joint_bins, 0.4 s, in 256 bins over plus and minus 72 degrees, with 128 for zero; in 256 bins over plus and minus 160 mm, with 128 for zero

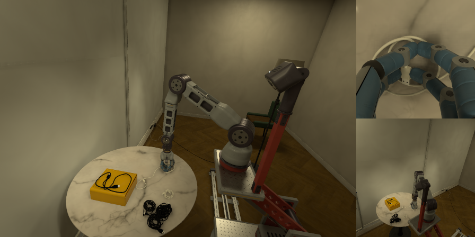R joints 19 58 120 166 -4 165, 631 -144 16, -3 0 -100, 99 16 -4, 0, tips 18 -3 147, 18 8 147, -18 -1 145, -18 -28 146. Torso joints 504. Base. Camera 499 826 835, 8 -92 -39, -99 -13 9

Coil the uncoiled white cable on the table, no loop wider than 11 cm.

128 128 128 128 128 128 45 128 107 130 128 146 131 128 149 131 128 133 129 128 128 128 128
